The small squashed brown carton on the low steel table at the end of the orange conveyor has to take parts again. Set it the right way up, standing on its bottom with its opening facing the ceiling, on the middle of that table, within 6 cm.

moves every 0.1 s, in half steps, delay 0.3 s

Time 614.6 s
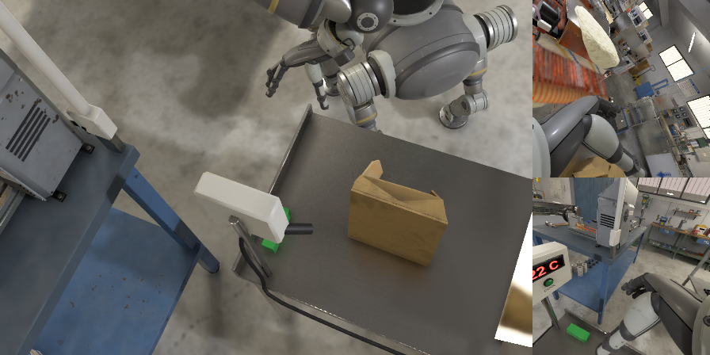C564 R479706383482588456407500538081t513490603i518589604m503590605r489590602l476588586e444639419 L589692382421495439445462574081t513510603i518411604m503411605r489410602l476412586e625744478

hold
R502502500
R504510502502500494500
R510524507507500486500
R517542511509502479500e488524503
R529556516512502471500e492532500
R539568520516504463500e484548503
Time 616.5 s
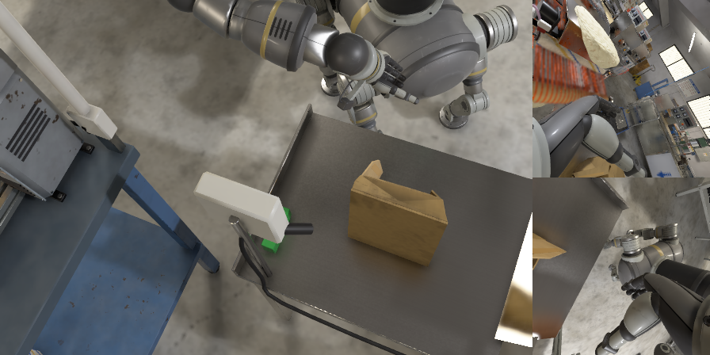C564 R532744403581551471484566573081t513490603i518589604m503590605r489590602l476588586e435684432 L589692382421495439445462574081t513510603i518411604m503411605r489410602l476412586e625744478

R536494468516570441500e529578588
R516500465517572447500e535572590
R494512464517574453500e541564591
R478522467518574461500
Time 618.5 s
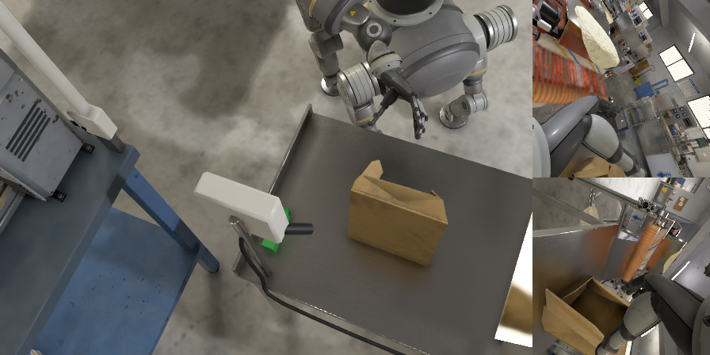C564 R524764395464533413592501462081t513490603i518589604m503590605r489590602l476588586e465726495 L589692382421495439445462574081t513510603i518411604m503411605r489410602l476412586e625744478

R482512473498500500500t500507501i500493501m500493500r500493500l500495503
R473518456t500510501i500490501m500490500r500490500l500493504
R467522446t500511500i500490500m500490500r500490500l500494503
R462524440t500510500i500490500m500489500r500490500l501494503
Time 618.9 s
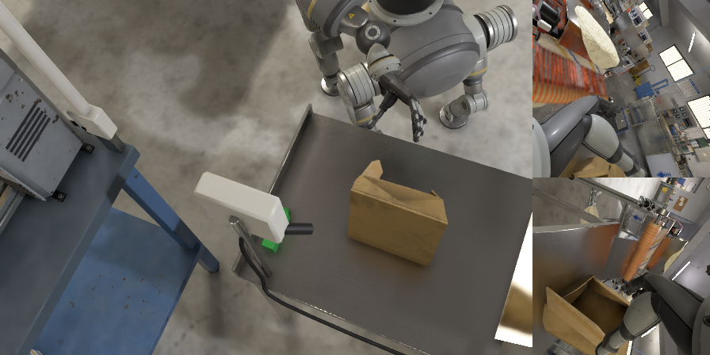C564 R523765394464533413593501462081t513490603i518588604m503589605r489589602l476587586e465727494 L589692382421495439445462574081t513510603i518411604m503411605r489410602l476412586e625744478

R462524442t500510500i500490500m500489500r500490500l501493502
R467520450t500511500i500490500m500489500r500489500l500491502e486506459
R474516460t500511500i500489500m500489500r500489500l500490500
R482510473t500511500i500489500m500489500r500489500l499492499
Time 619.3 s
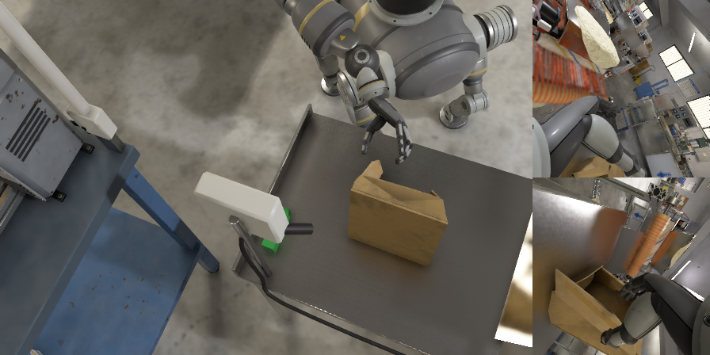C564 R515770381464532412592501462056t513505605i518573606m503574605r490574602l477578591e463729487 L589692382421495439445462574081t513510603i518411604m503411605r489410602l476412586e625744478

R491506485t500510500i500494500
R496502494t500503500i500495500m500495500r500495500l500495499
Rt500503500i500496500m500496500r500496500l500495500
Rt500502499i500497499m500499499l500495500
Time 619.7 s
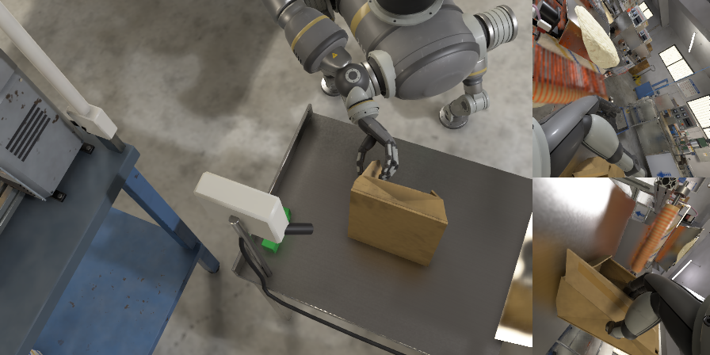C564 R511773373464532412593501462029t513518605i518560606m503560605r490561602l477564592e461730480 L589692382421495439445462574081t513510603i518411604m503411605r489410602l476412586e625744478

Rt501509498i500495499m500498499r500494500l500492500
Rt500502500i500496500m500497500r500497500l500498500
Rt500502501m500496501r500495500l500497500
Rt499501501i500496501m500496501r500495500l500495500
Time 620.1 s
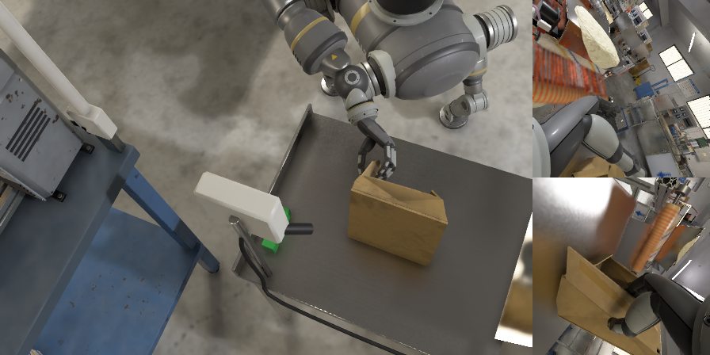C564 R510773373464532412593501462021t513522604i518556605m503556605r490556602l477559592e461730479 L589692382421495439445462574081t513510603i518411604m503411605r489410602l476412586e625744478

Rt500504500i500495500m500495500r500495500l500495500
Rt500505500i500494500m500494500r500494500l500495500
Rt500505500i500493500m500494500r500494500l500495500
Rt500505500i500494500m500494500l500495500
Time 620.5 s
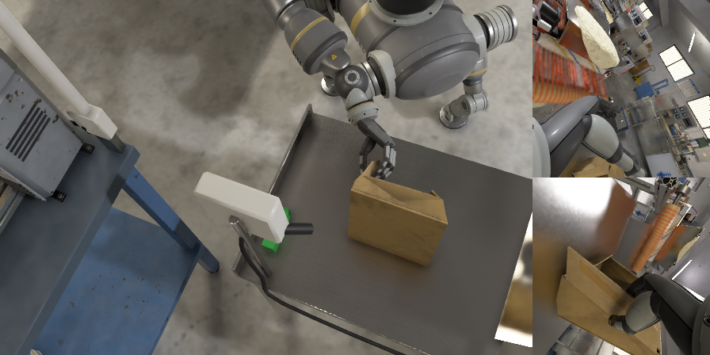C564 R510773373464532412593501462012t513526605i518550606m503552606r490549602l477552592e461730479 L589692382421495439445462574081t513510603i518411604m503411605r489410602l476412586e625744478

Rt500505500m500495500l500495500
Rt500504499i500496499m500499499r500498499l500495500
Rt501512495i499492497m500498498r500497499l501494500
Rt502520491i499488495m500496497r501496498
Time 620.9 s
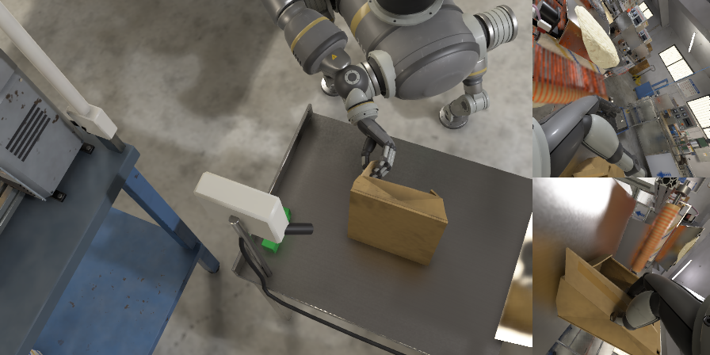C564 R510773373464532412593501462001t513531605i518544606m503544606r489544603l476546592e461730479 L589692382421495439445462574081t513510603i518411604m503411605r489410602l476412586e625744478

Rt503523489i499488494m500495497l501498499
R500498500i498488495l502497499
R502484500502504494500m501496498
R504468502507508484500l501498499
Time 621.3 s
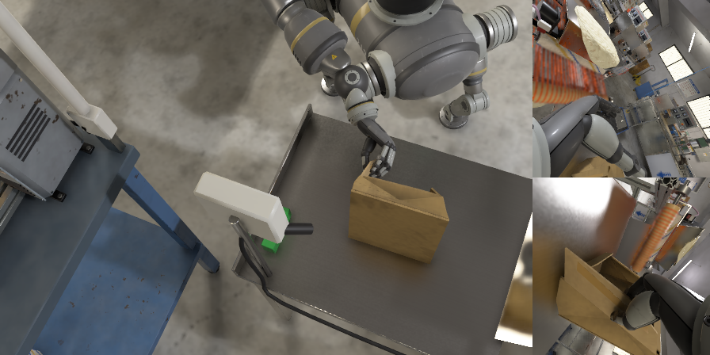C564 R510773373464532412593501462000t513532604i519542605m503543605r490542602l476542593e461730479 L589692382421495439445462574081t513510603i518411604m503411605r489410602l476412586e625744478

R506452504511510477500t502522490l502497499
R508444504516512471500
R510452505516514469500
R510466505516516471500
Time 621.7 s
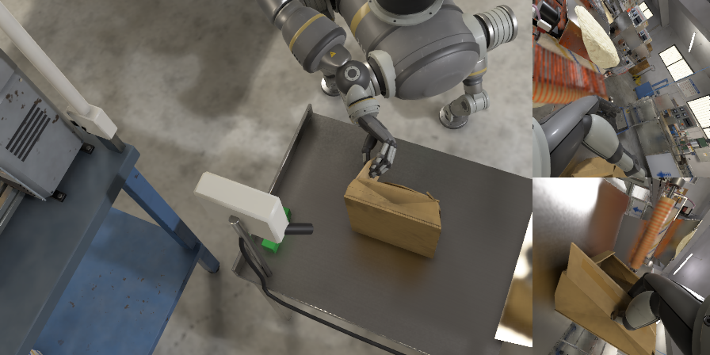C564 R511769373463538415591496458000t513532604i514542605m504543605r490543602l476542593e459728478 L589692382421495439445462574081t513510603i518411604m503411605r489410602l476412586e625744478

R512474505516516471500
R512476503516516469500
R512480503516514469500
R512482503514514469500
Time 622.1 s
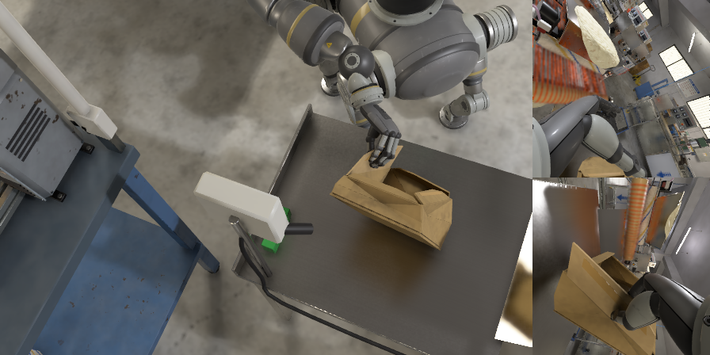C564 R513760375465557426583483447000t513532604i514542605m504543605r490542602l476542593e453725473 L589692382421495439445462574081t513510603i518411604m503411605r489410602l476412586e625744478

R512484503514516469500i502487495m500497499r500498499l502497499
R514486503516516469500e507506490
R514490501516514469500e505504488
R512492499516514471500t500522490i499488495e510510493
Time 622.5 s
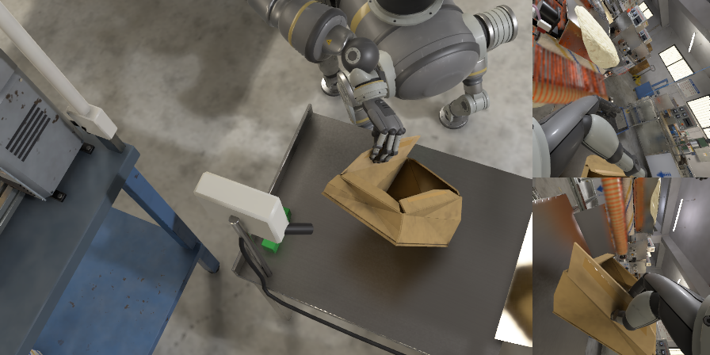C564 R516757376472573437571472436000t513532604i514542605m504543604r490542602l476542593e453725472 L589692382421495439445462574081t513510603i518411604m503411605r489410602l476412586e625744478

R512496499516514471500
R510496497516516469500
R508498496516516469500i502486494r500499500l501497499
R508502498516514471500
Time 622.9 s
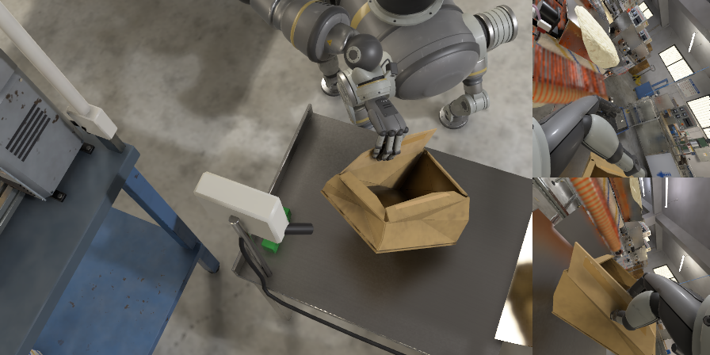C564 R518755376482584449558467426000t514532604i516543606m504542605r490542602l477542593e455727470 L589692382421495439445462574081t513510603i518411604m503411605r489410602l476412586e625744478

R506504496516514471500
R506506494516516469500t499523490i499490496m500498499
R506506494516516469500i498492497m500499499
R506508494516514469500r500498499
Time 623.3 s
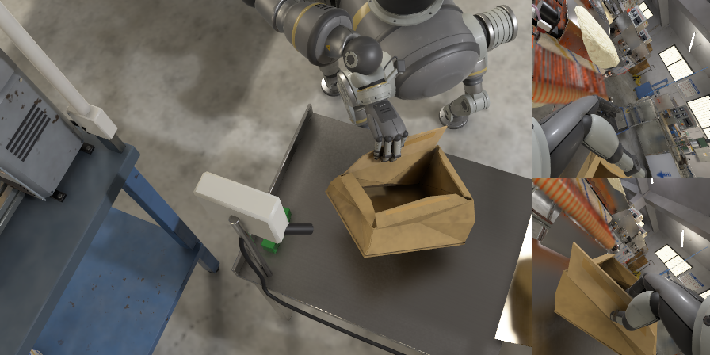C564 R521756376497592462542467416000t514531604i518542605m504542605r490541602l476540592e458730470 L589692382421495439445462574081t513510603i518411604m503411605r489410602l476412586e625744478

R504512494516514471500
R504512492516516471500i498488495l500499499
R504512492516516469500
R502512492516514471500
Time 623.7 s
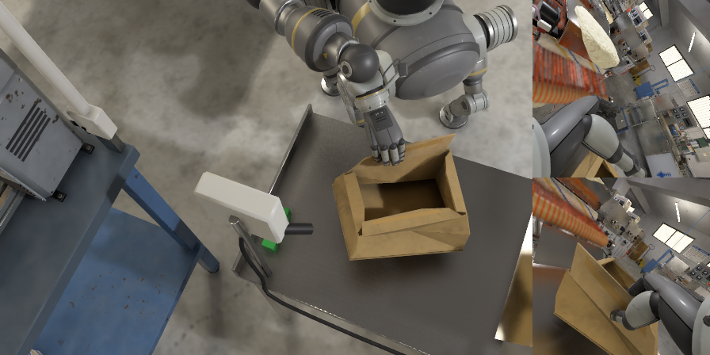C564 R523758375518595475522472407000t514532604i518543606m504542605r489541602l477540592e461732470 L589692382421495439445462574081t513510603i518411604m503411605r489410602l476412586e625744478

R500512494511512477500
R500510494509508483500
R500506496505504490500
R500500498500502496500
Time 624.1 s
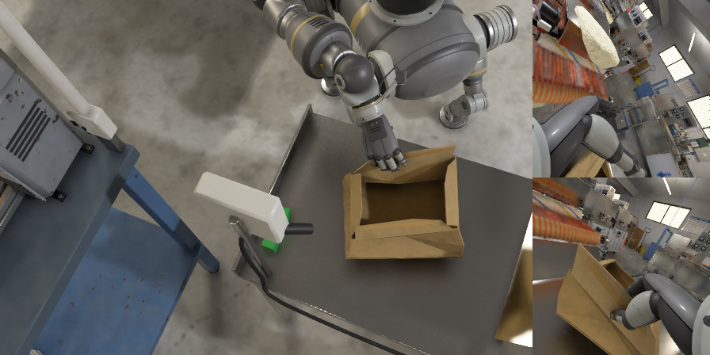C564 R524761374536592484506481402000t514533604i519544606m504543605r489540602l477540591e464734470 L589692382421495439445462574081t513510603i518411604m503411605r489410602l476412586e625744478

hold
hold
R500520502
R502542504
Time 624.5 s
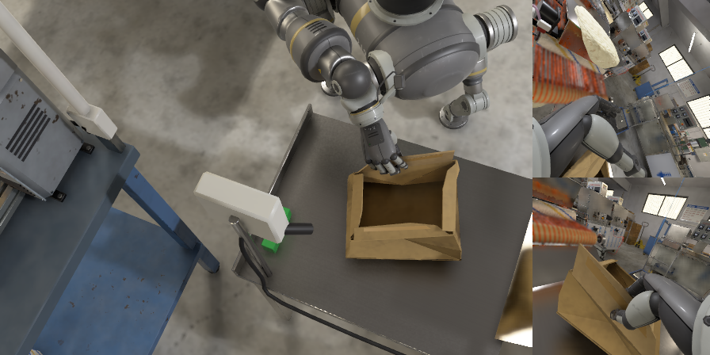C564 R525762373541590486502484401000t514533604i519544606m504543605r489540601l477539591e465735470 L589692382421495439445462574081t513510603i518411604m503411605r489410602l476412586e625744478

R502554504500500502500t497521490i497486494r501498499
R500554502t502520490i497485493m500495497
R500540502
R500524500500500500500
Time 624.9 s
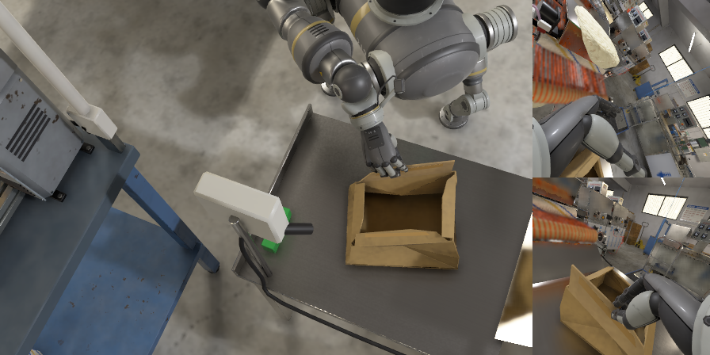C564 R525767374541590486502484401000t513534604i520546607m504544605r489541602l477539591e466735471 L589692382421495439445462574081t513510603i518411604m503411605r489410602l476412586e625744478

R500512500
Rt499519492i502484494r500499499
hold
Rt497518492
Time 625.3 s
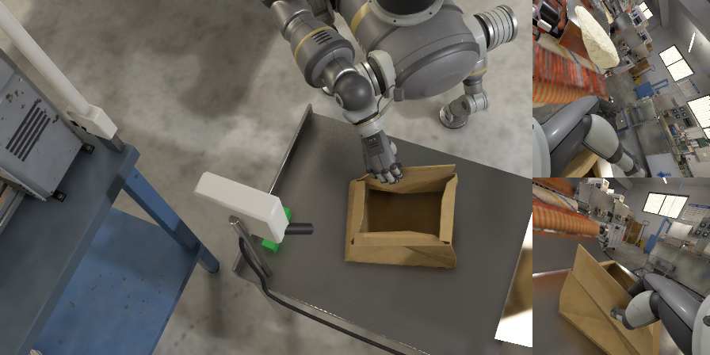C564 R525775374541590486502484401000t515535603i514545606m503543604r490541602l477539591e468736472 L589692382421495439445462574081t513510603i518411604m503411605r489410602l476412586e625744478

Rt498518492i497488495m500497499
Rt499509497i497495498m500499500
Rt500501499i499501500m500501500r500501500
Rt500501500i500502501m500502500l500501500
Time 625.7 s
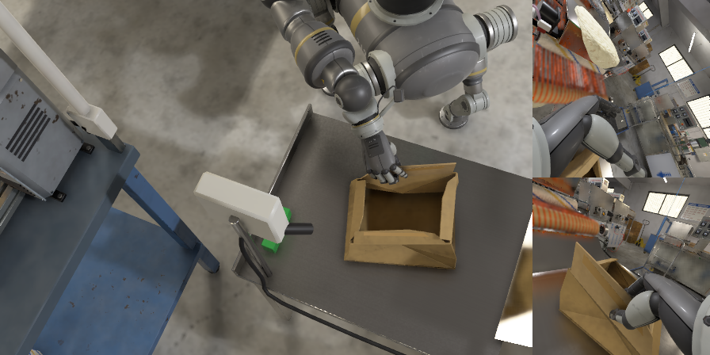C564 R525775374541590487502484401000t515532604i521544606m503541604r490540601l477539591e468736472 L589692382421495439445462574081t513510603i518411604m503411605r489410602l476412586e625744478

Rt500501500i500502501r500502500l500502500
Rt500501499m500502500
Rt500499499i500503500m500503500r500503500l500503500
Rt499495499i500507499m500506500r500508501l499507501
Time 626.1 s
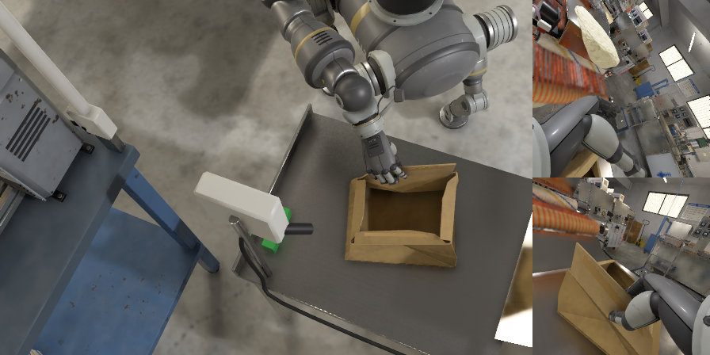C564 R525775374541590487502484401001t515530605i520545606m503542604r490540601l477539591e468736472 L589692382421495439445462574081t513510603i518411604m503411605r489410602l476412586e625744478

Rt498490500i499511500m500510501l499513501
Rt498492500i499509499m500509501r500511501l500510500
Rt498496500i498504499m500506501l500508500
Rt499500500l500506500
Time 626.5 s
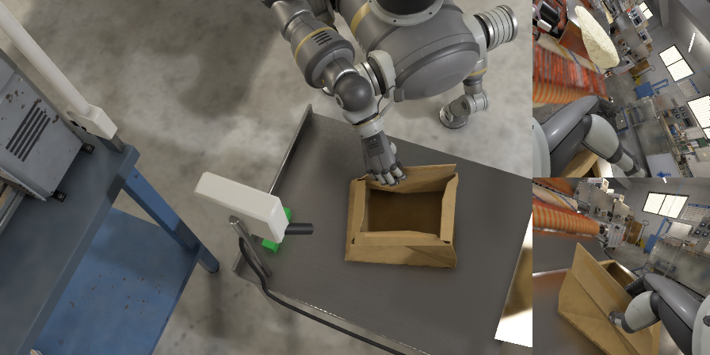C564 R525775374541590486502484401008t515528604i520550606m503548604r490546601l477545592e468736472 L589692382421495439445462574081t513510603i518411604m503411605r489410602l476412586e625744478

Rm500502501r500503500l500505500
R496486498t499497500i500504500m500505500r500505500l500506500
R492468496t500499500i500501500m500502500r500502500l500502500
R484446493t500496501i500504500m500504500r500504500l500504500
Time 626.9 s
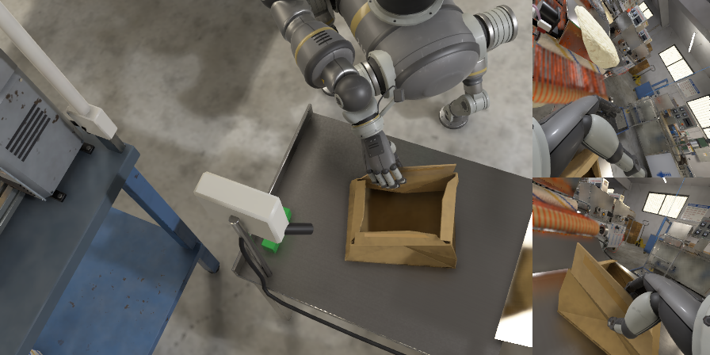C564 R525775374541590486502484401021t513522604i518556605m503555605r490555602l477557592e468736472 L589692382421495439445462574081t513510603i518411604m503411605r489410602l476412586e625744478

R476426493t500493500i500506500m500506500r500506500l500506500
R472414500t500493500i500507500m500507500r500507500l500507500
R471412512
R472422532
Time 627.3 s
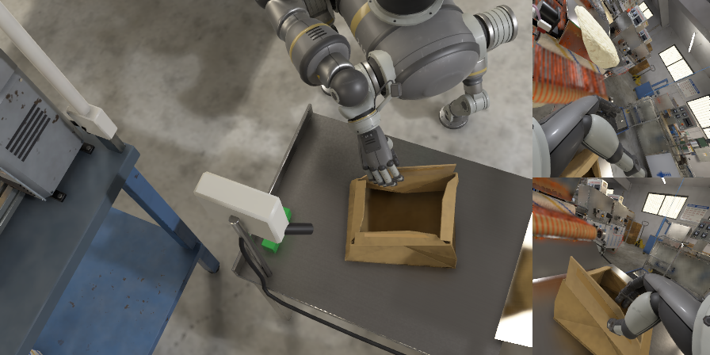C564 R523767373541590486502484401028t513519604i518560605m503560605r490560602l477562592e465735471 L589692382421495439445462574081t513510603i518411604m503411605r489410602l476412586e625744478

R471436550
R476454557
R481468551
R490482531
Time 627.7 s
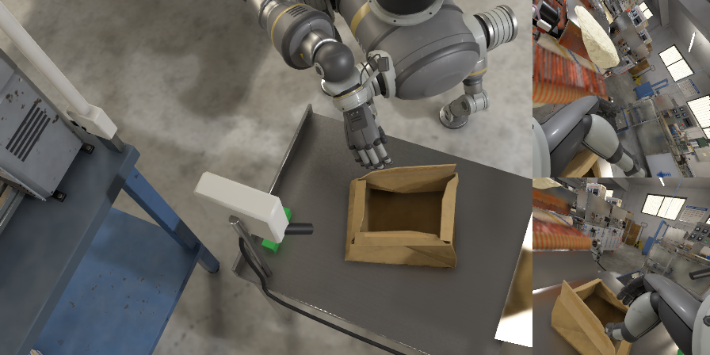C564 R516749378541590486502484401039t513514604i518566605m503566605r490566602l477567592e457728471 L589692382421495439445462574081t513510603i518411604m503411605r489410602l476412586e625744478

R495494512
R500500502
hold
R500500500
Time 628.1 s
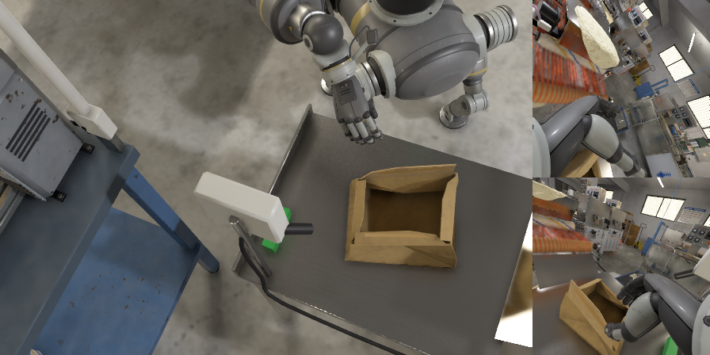C564 R513743386541590486502484401040t513513604i518566605m503566605r490566602l477567592e453722481 L589692382421495439445462574081t513510603i518411604m503411605r489410602l476412586e625744478

hold
hold
hold
hold
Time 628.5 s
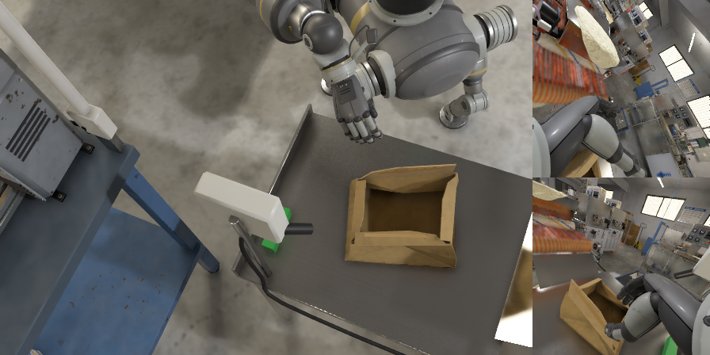C564 R513743387541590486502484401040t513513604i518566605m503566605r490566602l477567592e452721481 L589692382421495439445462574081t513510603i518411604m503411605r489410602l476412586e625744478

hold
hold
hold
hold
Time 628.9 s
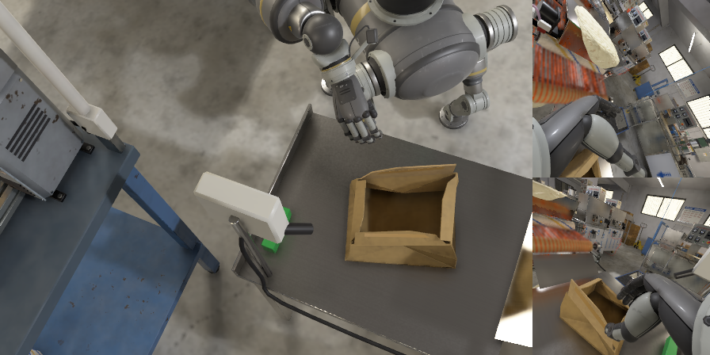C564 R513743387541590486502484401040t513513604i518566605m503566605r490566602l477567592e452721481 L589692382421495439445462574081t513510603i518411604m503411605r489410602l476412586e625744478

done
